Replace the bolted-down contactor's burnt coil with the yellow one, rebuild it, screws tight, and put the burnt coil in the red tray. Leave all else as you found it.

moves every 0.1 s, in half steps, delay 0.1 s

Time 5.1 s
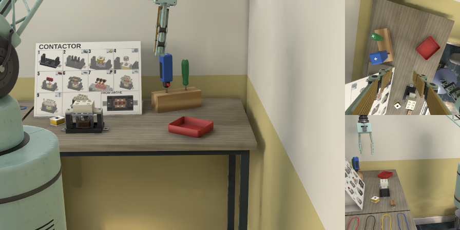C519 R489594727487599495513497401072e451459633

R518498606504466506500
R513502583504472506500
R507502558505482504500
R505502535506490502500
R503500522506494500500
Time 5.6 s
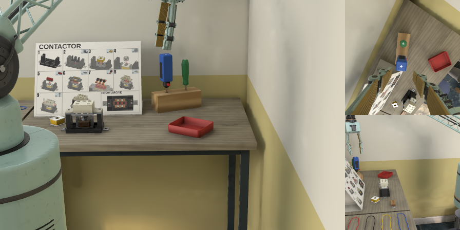C519 R492593748484598492537498407072e455485650

R503502510
hold
R500500500500500500500
R500500500
hold
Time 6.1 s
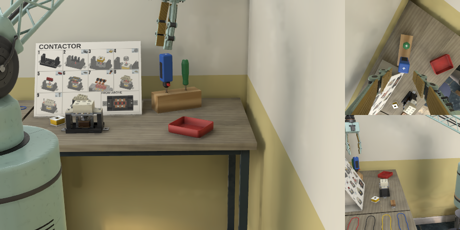C519 R492593750484598493539500408072e456487651

R500506500
R504526499
R510552497
R511582498
R509600499502500501500
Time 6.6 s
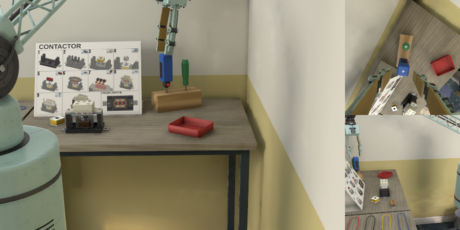C519 R494603749484598492539499408072e457491653

R506608500
R507606498
R506590500
R504572501
R499542510
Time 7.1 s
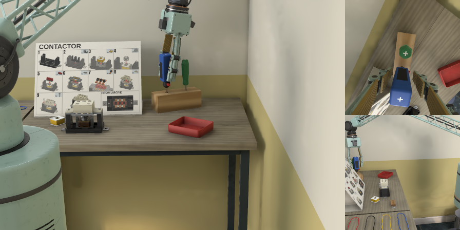C519 R495628750483598493539500408072e461502657

R492518516
R490504522
R490498522
R494500517
R496500505
